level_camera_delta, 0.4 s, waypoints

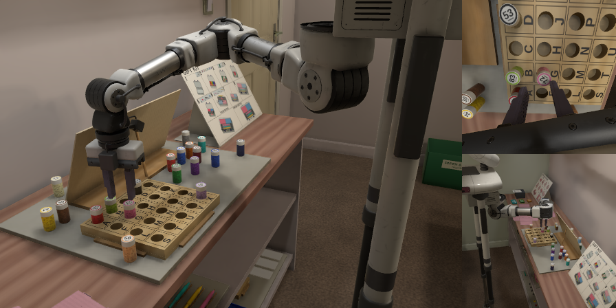R -250 424 776, 0 100 1, 98 0 -17, 36. Base. Camera 525, 0 39 92, 100 1 0

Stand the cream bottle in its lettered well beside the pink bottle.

R354504454500500500500 B500500500
